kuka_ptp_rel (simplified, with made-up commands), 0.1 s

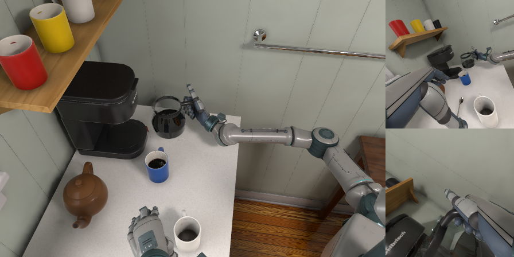R joints 82 43 98 82 -34 44 4, 792 -167 1066, 77 61 19, 61 -79 6, 0, tips 65 96 80, 21 34 69, 5 28 58, -11 25 51, -27 27 51. L joints 143 78 82 103 92 89 168, 469 253 1173, 13 -36 -93, -89 36 -26, 93, tips 15 10 122, 21 -103 119, 4 -105 123, -13 -106 119, -28 -102 98. Torso joints 677. Camera 239 427 1870, 41 -51 -76, -78 -62 0

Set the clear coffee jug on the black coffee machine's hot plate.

R: PTP_REL {A1 0.18, A2 -0.13, A3 -0.03, A4 -0.16, A5 0.23, A6 -0.07, A7 -0.13}
